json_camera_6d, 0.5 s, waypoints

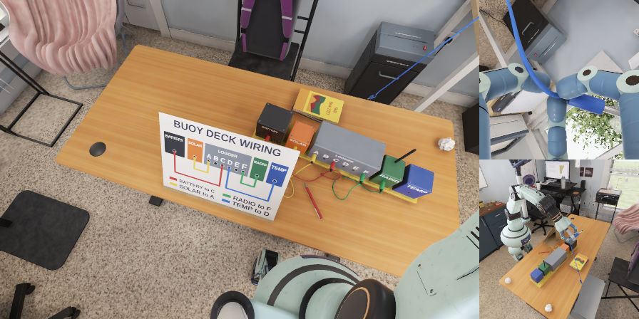R 588 -389 493, 9 -27 96, 0 -96 -27, 8, tips 0 -18 133, 8 2 128, -9 3 128. Base. Head 17 66. Camera 817, 0 -40 -92
{"arm": {"position": [0.588, -0.389, 0.493], "rotation": [-0.996, -0.022, 0.082, -0.001, -0.962, -0.273], "gripper": 0.008, "thumb": [0.000, -0.018, 0.133], "index": [0.008, 0.002, 0.128], "middle": [-0.009, 0.003, 0.128]}, "base": [0.000, 0.000, 0.000], "head": [0.300, 1.157]}

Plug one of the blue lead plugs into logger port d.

{"arm": {"position": [0.596, -0.437, 0.376], "rotation": [-0.935, -0.314, 0.163, 0.214, -0.869, -0.445], "gripper": 0.007, "thumb": [0.000, -0.018, 0.133], "index": [-0.009, 0.003, 0.116], "middle": [0.007, 0.001, 0.116]}, "base": [0.000, 0.000, 0.000], "head": [0.301, 1.157]}
